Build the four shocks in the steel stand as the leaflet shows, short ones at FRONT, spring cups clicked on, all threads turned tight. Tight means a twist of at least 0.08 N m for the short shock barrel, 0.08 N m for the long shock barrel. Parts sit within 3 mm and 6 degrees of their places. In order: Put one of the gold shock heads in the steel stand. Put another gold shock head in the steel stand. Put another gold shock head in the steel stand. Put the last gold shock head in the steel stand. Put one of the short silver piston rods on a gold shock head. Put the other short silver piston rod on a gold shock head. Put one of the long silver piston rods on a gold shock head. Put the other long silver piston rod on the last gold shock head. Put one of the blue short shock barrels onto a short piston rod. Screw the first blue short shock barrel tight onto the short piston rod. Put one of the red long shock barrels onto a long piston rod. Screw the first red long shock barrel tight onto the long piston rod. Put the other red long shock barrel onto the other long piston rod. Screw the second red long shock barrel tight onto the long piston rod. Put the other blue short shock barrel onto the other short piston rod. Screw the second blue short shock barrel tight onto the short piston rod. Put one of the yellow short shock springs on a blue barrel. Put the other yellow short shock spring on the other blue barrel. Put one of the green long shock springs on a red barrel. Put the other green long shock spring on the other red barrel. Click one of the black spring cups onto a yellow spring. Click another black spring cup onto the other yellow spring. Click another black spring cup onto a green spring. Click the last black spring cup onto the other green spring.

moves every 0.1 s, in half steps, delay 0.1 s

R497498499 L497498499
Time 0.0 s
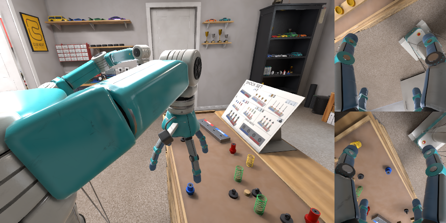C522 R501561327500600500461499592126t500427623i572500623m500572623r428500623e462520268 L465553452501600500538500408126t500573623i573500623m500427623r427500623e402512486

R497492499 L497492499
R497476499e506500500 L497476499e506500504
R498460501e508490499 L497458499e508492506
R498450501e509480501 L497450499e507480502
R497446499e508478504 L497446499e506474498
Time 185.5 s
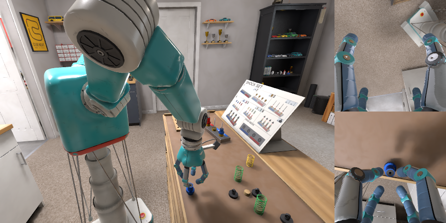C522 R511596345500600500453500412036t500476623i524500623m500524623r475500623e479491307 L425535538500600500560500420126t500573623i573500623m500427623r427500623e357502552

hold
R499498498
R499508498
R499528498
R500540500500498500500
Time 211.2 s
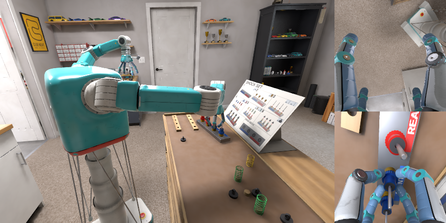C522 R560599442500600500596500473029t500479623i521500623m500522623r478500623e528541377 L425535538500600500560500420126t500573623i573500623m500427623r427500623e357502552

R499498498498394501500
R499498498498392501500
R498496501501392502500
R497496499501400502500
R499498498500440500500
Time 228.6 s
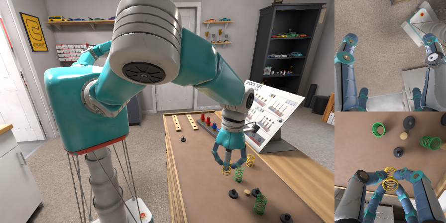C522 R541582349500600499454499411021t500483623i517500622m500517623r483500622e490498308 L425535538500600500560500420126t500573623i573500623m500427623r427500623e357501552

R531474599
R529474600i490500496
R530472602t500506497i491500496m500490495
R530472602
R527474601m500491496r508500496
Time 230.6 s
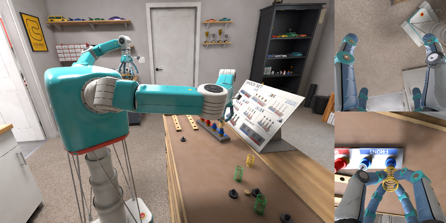C522 R565583427500600500454500411021t500483623i517500623m500517623r483500623e529538364 L425535538500600500560500420126t500573623i573500623m500427623r427500623e357501552

Rt500506497i491500496m500490496r509500496
R500500500i492500496m500491496r508500496
R500504500m500492496
R499508498i492500497r508500497
R499506498i491500496m500491496r509500496
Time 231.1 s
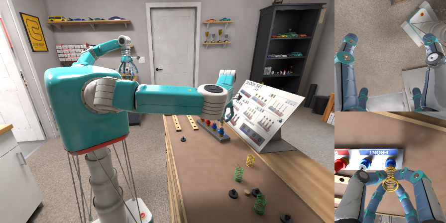C522 R565584427500600500453500412021t500483623i517500622m500518623r483500622e529538365 L425535538500600500560500420126t500573623i573500623m500427623r427500623e357501552

R499506498t500507496i489500495m500489495r510500495
R499506498t500508496r511500495
R500506500m500488494
R500506500t500510496i486500494m500485493r514500494
R499508498t500510495i485500493r514500493
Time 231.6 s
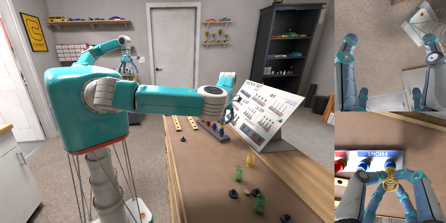C522 R565587426500600500453500412020t500484622i517500622m500517622r483500622e529539365 L425535538500600500560500420126t500573623i573500623m500427623r427500623e357501552

R497508499
R498508501i487500494m500486494r513500494
R498508501t500508496i488500494m500488494r512500494
R499508498i489500495r511500495
R499508498m500489495
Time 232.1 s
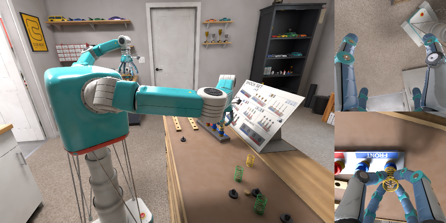C522 R565590427500600500453500412020t500484622i517500622m500517622r483500622e529541365 L425535538500600500560500420126t500573623i573500623m500427623r427500623e357501552

R499508498t500507496r510500495
R497508499
hold
Rt500509496i487500494m500487494r513500494
Rt500511495i485500492m500484492r515500492
Ri484500491m500483491r516500491
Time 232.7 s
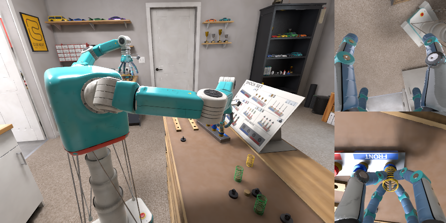C522 R565592426500600500453500412020t500484622i517500622m500517622r484500622e528542365 L425535538500600500560500420126t500573623i573500623m500427623r427500623e357501552

Rt500509496i488500494m500487494r512500494
Rt500503499i496500499m500496499r504500499
R500494500t500499500i501500500m500501500r499500500
R500492500t500498500i502500500m500502500r498500500
R497490499t500497500i503500500m500503500r497500500
R497482499t500496500i504500500m500504500r496500500
R499468498t500492500i508500500m500507500r492500500
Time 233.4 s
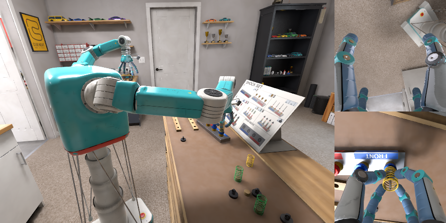C522 R565591426500600500453500412026t500481623i520500623m500520623r481500623e529541365 L425535538500600500560500420126t500573623i573500623m500427623r427500623e357501552

R500452500m500507500
R500444494
R508460461t500498500
R516486427r498500500
R521506406
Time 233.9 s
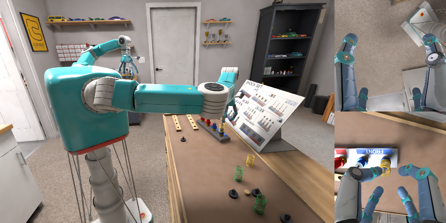C522 R567581421500600500453500412041t500473623i527500623m500527623r473500623e529536362 L425535538500600500560500420126t500573623i573500623m500427623r427500623e357501552

R521516406
R521522406
R521522406
R523522404
R523522406
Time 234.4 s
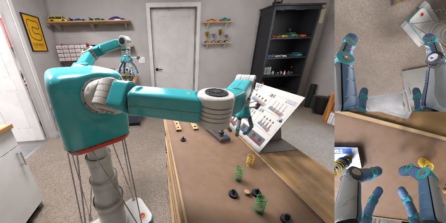C522 R573586396500600500454500411041t500473623i527500623m500528623r472500623e525536344 L425535538500600500560500420126t500573623i573500623m500427623r427500623e357501552

R520520413
R516520423
R513522443
R508522466
R501512485
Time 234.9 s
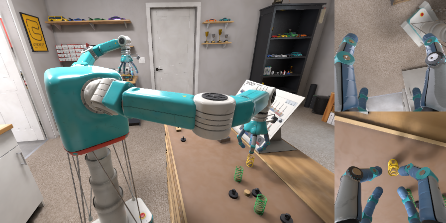C522 R578592376500600500454500411041t500473623i527500623m500528623r472500623e521535333 L425535538500600500560500420126t500573623i573500623m500427623r427500623e357501552

hold
R499498498
hold
R498502501
R498518501
R496536499
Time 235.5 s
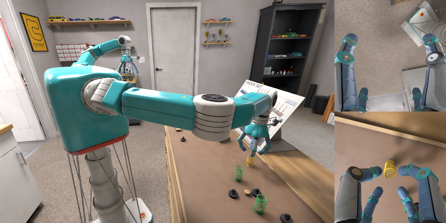C522 R578595375500600500454500411041t500473623i527500623m500528623r472500623e520536332 L425535538500600500560500420126t500573623i573500623m500427623r427500623e357501552

R497540499
R498534501
R498520501
hold
R499496498
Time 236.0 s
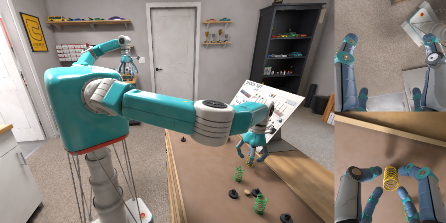C522 R578603376500600500453500412041t500473623i527500623m500528623r472500623e520540333 L425535538500600500560500420126t500573623i573500623m500427623r427500623e357501552

R499496498
Rt500503500i497500500m500496500r503500500
Rt500510500i490500500m500490500r510500500
Rt500503500i495500499m500495499r505500499
Rt500501500i499500500m500498500r501500500
Rt500503500i496500500m500496500r504500500
Ri497500501r503500501
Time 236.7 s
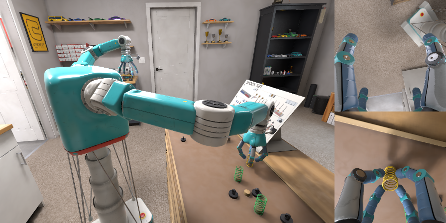C522 R578603375500600500453500412030t500478623i522500622m500521622r478500622e520540332 L425535538500600500560500420126t500573623i573500623m500427623r427500623e357501552

Ri496500500
Rt500502499i496500498m500496498r504500498
Rt500507497i489500495m500489495r511500495
Rt500509496i487500494m500486494r513500494
R497492499m500488495r511500495
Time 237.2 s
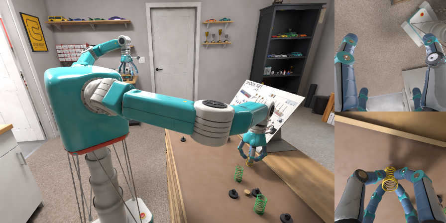C522 R578603375500600500453500412022t500482622i518500622m500517622r482500622e520540332 L425535538500600500560500420126t500573623i573500623m500427623r427500623e357501552

R499468498i489500495
R499442504
R492434532
R482440561
R478450579
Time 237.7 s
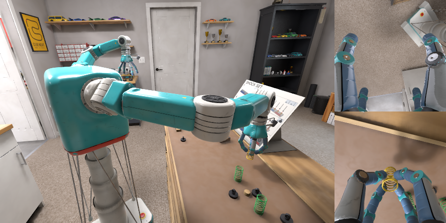C522 R577594378500600500453500412021t500483622i517500622m500517622r483500622e521536333 L425535538500600500560500420126t500573623i573500623m500427623r427500623e357501552

R476456586
R475458589
R475458590
R475460590
R475460589
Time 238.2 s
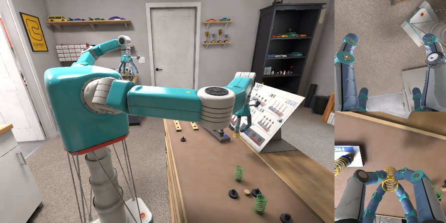C522 R571582401500600500454500411021t500483622i517500622m500517622r483500622e526535345 L425535538500600500560500420126t500573623i573500623m500427623r427500623e357501552

R475458589
R475458589
R475458589
R475460589
R474470587
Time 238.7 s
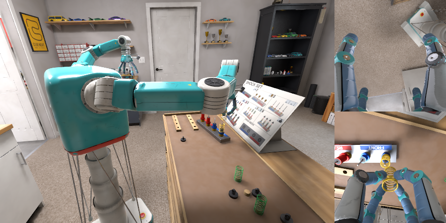C522 R564572425500600500453500412021t500483622i517500622m500517622r483500622e529532364 L425535538500600500560500420126t500573623i573500623m500427623r427500623e357501552

R476486580499500498500
R485532549
R495572516
R499576498
R499552496
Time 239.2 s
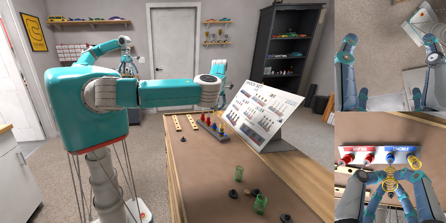C522 R560578442500600499453499412021t500483622i517500622m500517622r483500622e529536378 L425535538500600500560500420126t500573623i573500623m500427623r427500623e357501552

R496524499
R497504499
R499498498
hold
Rt500508496i490499496r510499496
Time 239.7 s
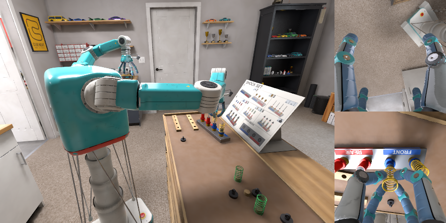C522 R560583442500600500453500411021t500483622i517500622m500517622r483500622e528538377 L425535538500600500560500420126t500573623i573500623m500427623r427500623e357501552

R499500498
R499504498
R500506500
R500506500
R500506500
R499506498
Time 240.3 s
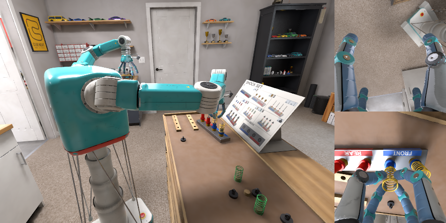C522 R560585442500600500453500412021t500483622i517500622m500517622r483500622e528538378 L425535538500600500560500420126t500573623i573500623m500427623r427500623e357501552

R499506498i490499495m500488494r510499495
R499506498i490499495r510499495
R498506501i490499495r510499495
R498508501i490499495r510499495
R499508498i490499495r510499495
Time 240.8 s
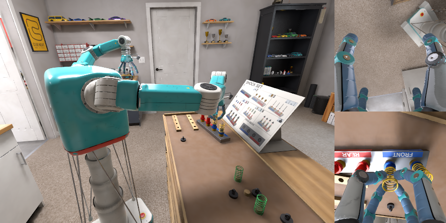C522 R561588442500600500453500412020t500483622i517500622m500517622r483500622e528540378 L425535538500600500560500420126t500573623i573500623m500427623r427500623e357501552

R499508498i490499495r510499495
R497508499i490499496r510499496
R497510499i490499496r510499496
R499510498i490499496r510499496
R499508498i490499495r510499495
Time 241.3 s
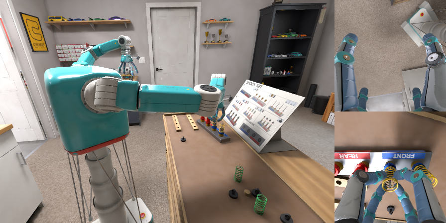C522 R561591442500600499453500412020t500483622i517500622m500517622r483500622e528541378 L425535538500600500560500420126t500573623i573500623m500427623r427500623e357501552

Ri490499495r510499495
Ri490498495r510498495
Ri490498495r510498495
Ri490498496r510498496
Rt500506497i492499497m500491496r507499497
Rt500502499i497500499m500497499r503500499
R498494501t500499500i501500500m500501500r499500500
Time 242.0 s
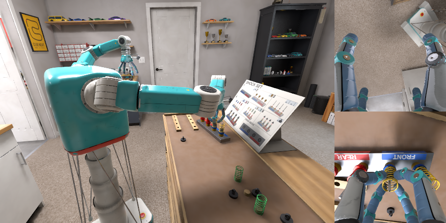C522 R561592442500600500453500412021t500483622i517500622m500517622r483500622e528542378 L425535538500600500560500420126t500573623i573500623m500427623r427500623e357501552

Rt500498500i502500500m500502500r498500500
R498490501t500497500i503500500m500503500r497500500
R499480498t500496500i504500500m500504500r496500500
R499466498t500493500i507500500m500508500r493500500
R499450498t500494501r493500501
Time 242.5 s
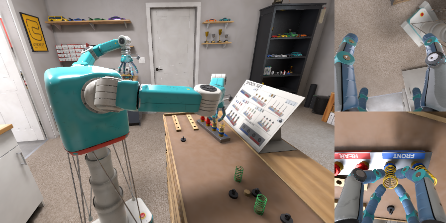C522 R561588442500600500453500412032t500477622i522500622m500522623r478500622e528540378 L425535538500600500560500420126t500573623i573500623m500427623r427500623e357501552

R497442492i505500501
R499454458m500503501
R499474420t500499500
R499492397i501500500r499500500
R498502393
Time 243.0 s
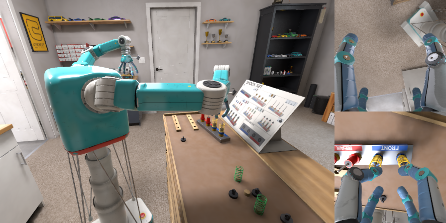C522 R561579430501600500453500411041t500473623i527500623m500528623r473500623e529536369 L425535538500600500560500420126t500573623i573500623m500427623r427500623e357501552

R497506396501500502500
R499508395
R500508392
R499506395
R499506395
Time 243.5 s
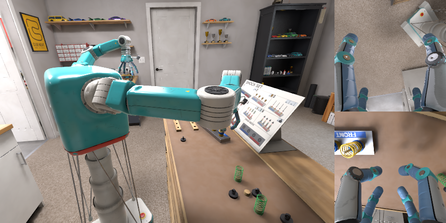C522 R560582402500600500453500412042t500473623i528500623m500528623r473500623e525534342 L425535538500600500560500420126t500573623i573500623m500427623r427500623e357501552

R499506395
R499506395
R498506393
R499506395
R499506395
